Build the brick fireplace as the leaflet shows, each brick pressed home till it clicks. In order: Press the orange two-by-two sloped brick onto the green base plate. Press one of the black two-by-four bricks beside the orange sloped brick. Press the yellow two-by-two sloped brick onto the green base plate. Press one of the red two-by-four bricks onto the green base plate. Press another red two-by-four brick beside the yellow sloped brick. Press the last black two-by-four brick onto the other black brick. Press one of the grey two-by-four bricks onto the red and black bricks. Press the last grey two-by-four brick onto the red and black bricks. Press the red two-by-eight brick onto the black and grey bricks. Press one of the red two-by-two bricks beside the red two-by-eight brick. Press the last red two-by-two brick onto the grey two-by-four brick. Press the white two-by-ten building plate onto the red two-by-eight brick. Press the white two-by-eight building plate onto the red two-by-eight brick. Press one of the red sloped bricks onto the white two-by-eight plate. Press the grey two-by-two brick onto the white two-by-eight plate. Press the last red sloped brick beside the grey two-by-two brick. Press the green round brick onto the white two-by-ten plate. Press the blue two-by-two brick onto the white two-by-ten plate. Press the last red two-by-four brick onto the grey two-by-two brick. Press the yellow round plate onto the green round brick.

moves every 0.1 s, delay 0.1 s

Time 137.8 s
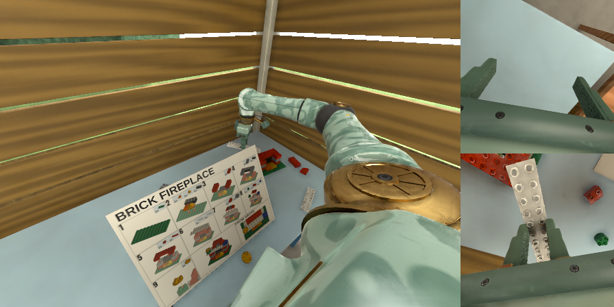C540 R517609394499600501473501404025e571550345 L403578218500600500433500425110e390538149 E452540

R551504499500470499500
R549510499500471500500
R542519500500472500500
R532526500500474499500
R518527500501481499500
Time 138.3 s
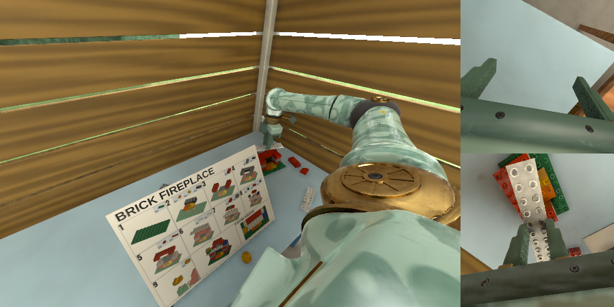C540 R543612394499600500527500404025e586544337 L403578218500600500433500425110e390538149 E452540

R508523500501488500500
R502513500
hold
R500501499500500500500
hold
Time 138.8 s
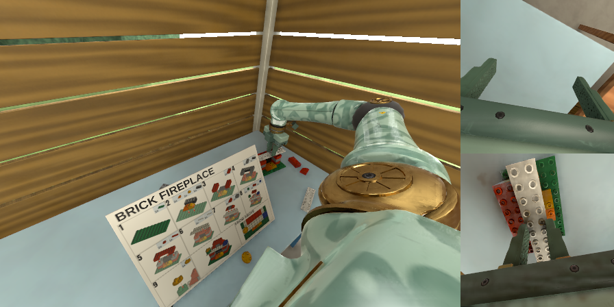C540 R548621394500600500546501411025e587545337 L403578218500600500433500425110e390538149 E452540

R500501500
R500505500499500500500
R500508500498499500500
R500507500
R500505500
R500504499
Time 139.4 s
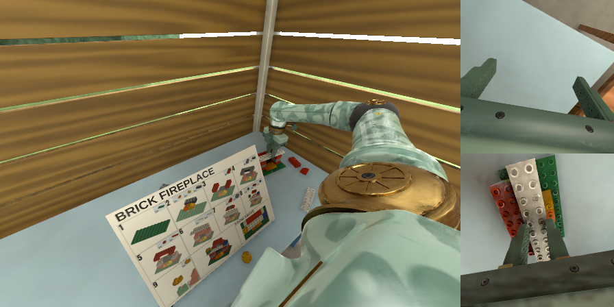C540 R548623394500600498547499411025e586546337 L403578218500600500433500425110e390538149 E452540

R500504499
hold
hold
R500502500
R500501501
R499501501
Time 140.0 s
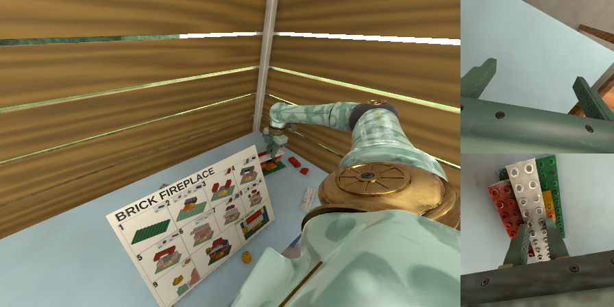C540 R548624394500600499547499412025e586546338 L403578218500600500433500425110e390538149 E452540

R499502501
hold
R500502499
hold
hold
R500505499499500500500
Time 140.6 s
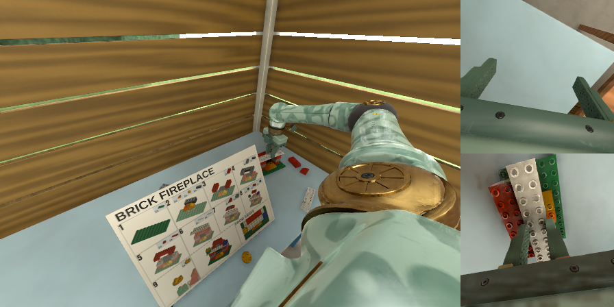C540 R548624395500600499547499411025e585546338 L403578218500600500433500425110e390538149 E452540

R500508499
R500511499
R500514499
R500516499
R500516499
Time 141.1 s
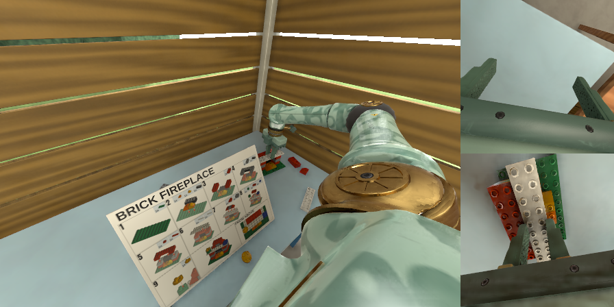C540 R548625395500600499546499411025e585547339 L403578219500600500433500425110e390538149 E452540

hold
hold
R500516499
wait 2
R500514499
R500512499
R500509499
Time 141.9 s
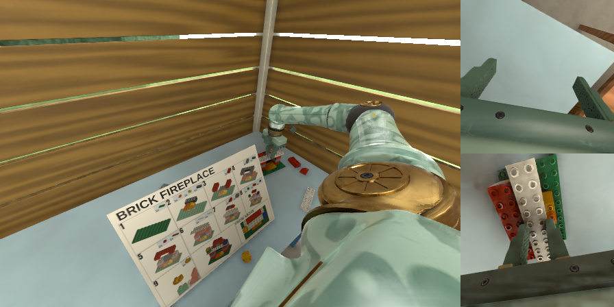C540 R548625395500600499546499411025e585547339 L403578219500600500433500425110e390538149 E452540

R500507499
R500504499
R500502499499500501512
hold
hold
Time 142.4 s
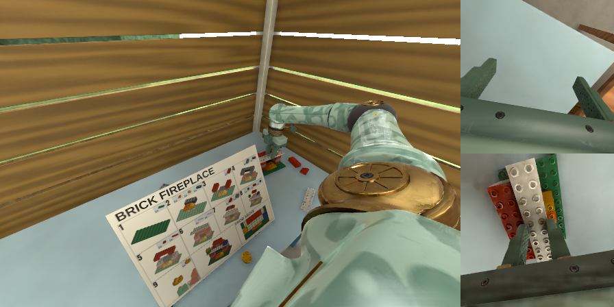C540 R547625394499600498546499411037e585547338 L403578218500600500433500425110e390538149 E452540

hold
R501500500
hold
hold
hold
R501483499501498499500
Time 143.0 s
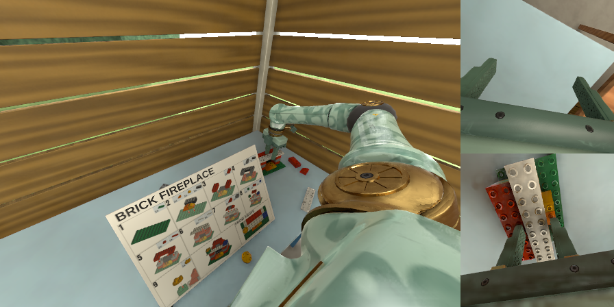C540 R548625394499600498546499411037e585547338 L403578218500600500433500425110e390538149 E452540

R503465497502496499500
R508456490502494500500
R514456482501492500500
R522463472500492500500e527481475
R528472464499492500504
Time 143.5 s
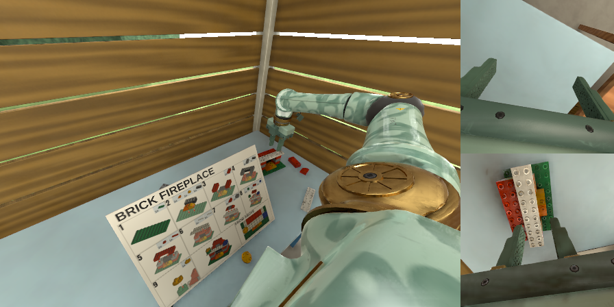C540 R552606389500600501555501417037e596537329 L403578218500600500433500425110e390538149 E452540

R532484459499491500500
R533493457499491499500
R534500456499491500500
R534507456499492500500e523490454
R533517458499492500500e519498457
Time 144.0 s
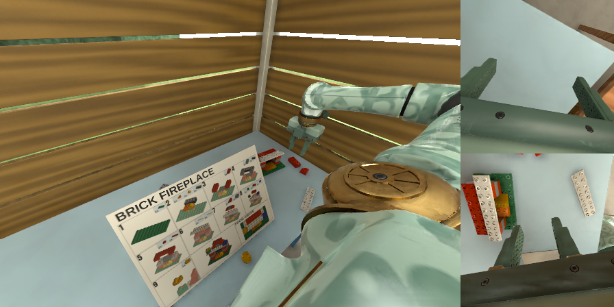C540 R569600367500600501568501426041e611528306 L403578218500600500433500425110e390538149 E452540

R530526462499491500500e515502462
R525536469499491500500e511507471
R519544476500492500500e507513483
R513550483500492500500e504517494
R507549490500493500500e501518504
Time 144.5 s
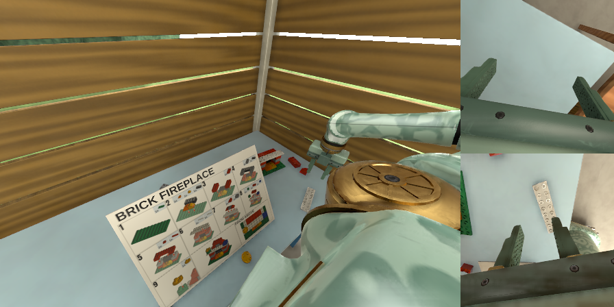C540 R583618350500600500579501438041e616533293 L403578219500600500433500425110e390538149 E452540

R503540495500494500500e499515508
R501527498500496499500e498510509
R501514500e499506505
R501505500500500500500
hold
